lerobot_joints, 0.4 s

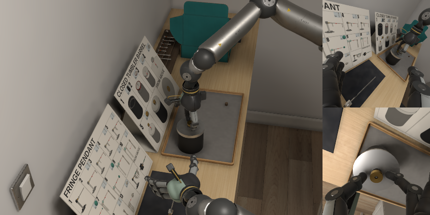R joints 120 -2 -131 79 -52 37 -131, 585 2 127, 0 0 -100, 55 -84 0, 36, tips 0 -28 145, 23 102 129, 0 26 146, -23 102 129. L joints 3 64 22 104 -68 26 164, 547 360 242, 55 -76 -36, -70 -65 30, 126, tips 0 76 145, 23 -74 147, 0 -74 147, -23 -74 147. Torso joints 689. Base. Camera 273 1233 1249, 25 -73 -64, -95 -30 -3
{"right_j1.pos": 120.3, "right_j2.pos": -2.0, "right_j3.pos": -131.5, "right_j4.pos": 79.4, "right_j5.pos": -52.5, "right_j6.pos": 37.1, "right_j7.pos": -130.5, "right_grip.pos": 29, "right_thumb_x.pos": 0.0, "right_thumb_y.pos": -28.1, "right_thumb_z.pos": 144.6, "right_index_x.pos": 23.0, "right_index_y.pos": 102.4, "right_index_z.pos": 129.1, "right_middle_x.pos": 0.0, "right_middle_y.pos": 25.7, "right_middle_z.pos": 146.3, "right_ring_x.pos": -23.0, "right_ring_y.pos": 102.4, "right_ring_z.pos": 129.0, "left_j1.pos": 3.5, "left_j2.pos": 64.0, "left_j3.pos": 22.4, "left_j4.pos": 104.3, "left_j5.pos": -67.8, "left_j6.pos": 25.7, "left_j7.pos": 163.7, "left_grip.pos": 100, "left_thumb_x.pos": 0.0, "left_thumb_y.pos": 75.7, "left_thumb_z.pos": 144.9, "left_index_x.pos": 23.0, "left_index_y.pos": -74.1, "left_index_z.pos": 146.5, "left_middle_x.pos": 0.0, "left_middle_y.pos": -74.1, "left_middle_z.pos": 146.5, "left_ring_x.pos": -23.0, "left_ring_y.pos": -74.1, "left_ring_z.pos": 146.5, "t1.pos": 688.9, "forward.pos": 0.0, "left.pos": 0.0, "turn_left.pos": 0.0}

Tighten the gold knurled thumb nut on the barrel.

{"right_j1.pos": 122.2, "right_j2.pos": -3.6, "right_j3.pos": -135.1, "right_j4.pos": 80.2, "right_j5.pos": -47.7, "right_j6.pos": 39.2, "right_j7.pos": -152.9, "right_grip.pos": 28, "right_thumb_x.pos": 0.0, "right_thumb_y.pos": -29.0, "right_thumb_z.pos": 144.4, "right_index_x.pos": 23.0, "right_index_y.pos": 101.9, "right_index_z.pos": 129.4, "right_middle_x.pos": 0.0, "right_middle_y.pos": 25.6, "right_middle_z.pos": 146.2, "right_ring_x.pos": -23.0, "right_ring_y.pos": 102.4, "right_ring_z.pos": 129.1, "left_j1.pos": 3.5, "left_j2.pos": 64.0, "left_j3.pos": 22.4, "left_j4.pos": 104.3, "left_j5.pos": -67.8, "left_j6.pos": 25.7, "left_j7.pos": 163.7, "left_grip.pos": 100, "left_thumb_x.pos": 0.0, "left_thumb_y.pos": 75.8, "left_thumb_z.pos": 144.9, "left_index_x.pos": 23.0, "left_index_y.pos": -74.1, "left_index_z.pos": 146.5, "left_middle_x.pos": 0.0, "left_middle_y.pos": -74.1, "left_middle_z.pos": 146.5, "left_ring_x.pos": -23.0, "left_ring_y.pos": -74.1, "left_ring_z.pos": 146.5, "t1.pos": 689.1, "forward.pos": -0.2, "left.pos": 0.0, "turn_left.pos": 0.0}
